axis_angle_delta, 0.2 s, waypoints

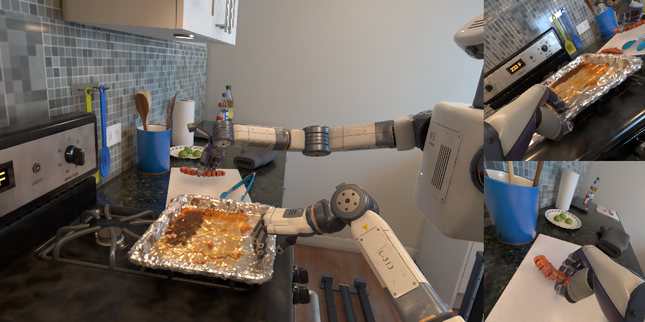R 774 -343 53, 35 -4 -94, 12 -99 8, 22, tips 15 25 124, 20 64 126, 4 62 124, -12 63 121, -27 65 110. L 494 145 64, 30 -17 -94, -94 14 -32, 12, tips 15 -29 124, 21 -57 126, 4 -55 125, -14 -52 122, -28 -52 110. Camera 486 809 457, 12 -95 -29, -99 -14 8

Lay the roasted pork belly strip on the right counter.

right position: 0.0 0.0 -1.1; gripper: 0.8; thumb: 0.0 2.2 -0.7; index: 0.0 -1.3 -0.4; middle: 0.0 -0.3 -0.1; ring: 0.0 -0.2 -0.1; little: 0.1 -0.1 0.0
left position: 0.0 0.0 0.0; rotation: 0.32 0.90 0.30 0.3; gripper: 0.0; thumb: 0.0 -1.6 -0.5; index: -0.1 1.0 -0.4; middle: 0.0 0.2 -0.1; ring: 0.2 0.6 -0.3; little: 0.0 0.0 0.0
